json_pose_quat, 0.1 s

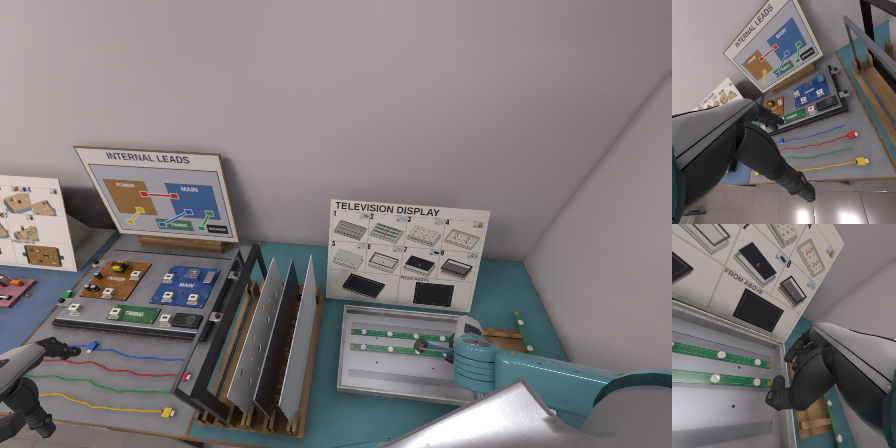R 249 -384 82, 4 -5 -100, 57 -82 7, 16, tips 17 25 106, 17 69 108, 6 43 74. L 375 347 246, 0 0 -100, -100 0 0, 96, tips 15 12 123, 21 -106 124, 4 -106 125. Base. Head -20 45. Camera 96 -28 750, 67 -25 -70, -35 -94 0
{"right": {"position": [0.249, -0.384, 0.082], "rotation": [0.033, 0.953, 0.302, 0.013], "gripper": 0.016, "thumb": [0.017, 0.025, 0.106], "index": [0.017, 0.069, 0.108], "middle": [0.006, 0.043, 0.074]}, "left": {"position": [0.375, 0.347, 0.246], "rotation": [0.000, -0.707, 0.707, 0.000], "gripper": 0.096, "thumb": [0.015, 0.012, 0.123], "index": [0.021, -0.106, 0.124], "middle": [0.004, -0.106, 0.125]}, "base": [0.000, 0.000, 0.000], "head": [-0.352, 0.781]}

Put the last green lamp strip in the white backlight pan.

{"right": {"position": [0.227, -0.429, 0.083], "rotation": [0.037, 0.983, 0.177, 0.007], "thumb": [0.017, 0.025, 0.107], "index": [0.017, 0.068, 0.108]}}
